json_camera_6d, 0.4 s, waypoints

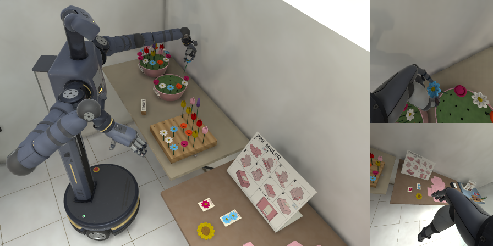R -209 94 1060, -7 71 70, 100 5 4, 96, tips 15 -12 123, 21 106 124, 4 106 125, -13 107 122, -28 104 102. L 24 -442 2035, -30 78 55, -72 20 -67, 27, tips 15 -17 124, 16 -73 125, 7 -45 63, -10 -43 56, -22 -42 50. Base. Camera 1321, 7 -71 -70
{"right": {"position": [-0.209, 0.094, 1.060], "rotation": [0.004, -0.703, 0.711, 0.998, 0.051, 0.045], "gripper": 0.096, "thumb": [0.015, -0.012, 0.123], "index": [0.021, 0.106, 0.124], "middle": [0.004, 0.106, 0.125], "ring": [-0.013, 0.107, 0.122], "little": [-0.028, 0.104, 0.102]}, "left": {"position": [0.024, -0.442, 2.035], "rotation": [0.626, 0.600, -0.498, -0.719, 0.197, -0.667], "gripper": 0.027, "thumb": [0.015, -0.017, 0.124], "index": [0.016, -0.073, 0.125], "middle": [0.007, -0.045, 0.063], "ring": [-0.010, -0.043, 0.056], "little": [-0.022, -0.042, 0.050]}, "base": [0.000, 0.000, 0.000]}

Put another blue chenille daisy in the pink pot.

{"right": {"position": [-0.210, 0.094, 1.059], "rotation": [0.004, -0.703, 0.712, 0.998, 0.051, 0.045], "gripper": 0.096, "thumb": [0.015, -0.012, 0.123], "index": [0.021, 0.106, 0.124], "middle": [0.004, 0.106, 0.125], "ring": [-0.013, 0.107, 0.122], "little": [-0.028, 0.104, 0.102]}, "left": {"position": [0.014, -0.416, 2.061], "rotation": [0.630, 0.600, -0.494, -0.718, 0.207, -0.664], "gripper": 0.012, "thumb": [0.016, -0.030, 0.122], "index": [0.017, -0.060, 0.123], "middle": [0.007, -0.044, 0.063], "ring": [-0.010, -0.043, 0.056], "little": [-0.021, -0.042, 0.050]}, "base": [0.000, 0.000, 0.000]}
